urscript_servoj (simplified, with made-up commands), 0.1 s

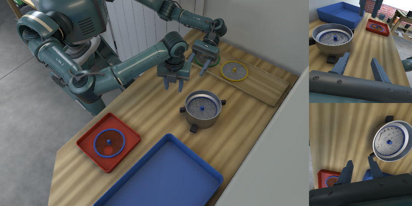R joints 89 23 -76 76 -95 103 128, 539 -117 165, 0 -1 -100, 97 23 -1, 40. L joints 55 19 -36 60 -78 86 -74, 560 48 107, -13 -89 -44, -99 14 1, 58. Torso joints 355. Base. Camera 773 -630 879, -31 48 -82, 88 46 -6
right: servoj([1.5468, 0.4020, -1.3239, 1.3192, -1.6574, 1.8055, 2.2382])
right: rq_move(162)
left: servoj([0.9550, 0.3256, -0.6217, 1.0502, -1.3666, 1.4986, -1.2897])
left: rq_move(120)
set_torso([0.355])
set_base([0.000, 0.000, 0.0000])

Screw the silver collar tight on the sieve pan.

halt
